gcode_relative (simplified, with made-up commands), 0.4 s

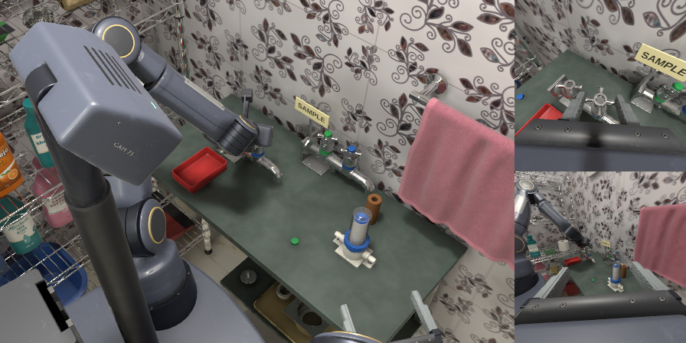R 310 -209 293, 45 89 -7, 89 -44 5, 110. L 481 363 151, 59 47 -65, 62 -78 0, 53. Base. Camera -113 -440 1123, 39 53 -75, 80 -60 0

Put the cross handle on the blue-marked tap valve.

T2 G91 G1 X0.8 Y0.0 Z-12.1 A0.0 B0.0 C0.0 S46.5
